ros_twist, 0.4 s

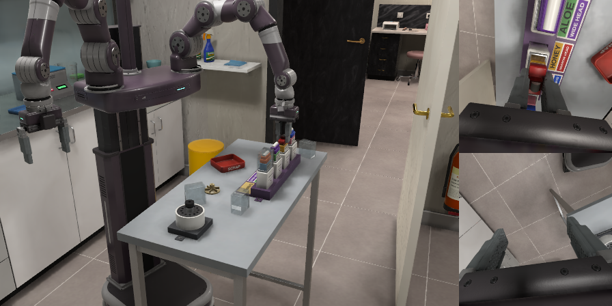R 245 -496 261, 0 0 -100, 0 100 0, 94. L 469 281 143, 1 0 -100, -96 -29 -1, 23. Base. Camera 1335 -962 696, -62 68 -38, 74 67 -1

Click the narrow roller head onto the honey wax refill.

right_twist: {linear: {x: 0.000, y: -0.001, z: 0.000}, angular: {x: 0.00, y: 0.00, z: 0.00}}
right_gripper: {position: 0.094}
left_twist: {linear: {x: 0.001, y: -0.001, z: -0.023}, angular: {x: 0.00, y: 0.00, z: 0.00}}
left_gripper: {position: 0.012}
cmd_vel: {linear: {x: 0.000, y: 0.000}, angular: {z: 0.000}}
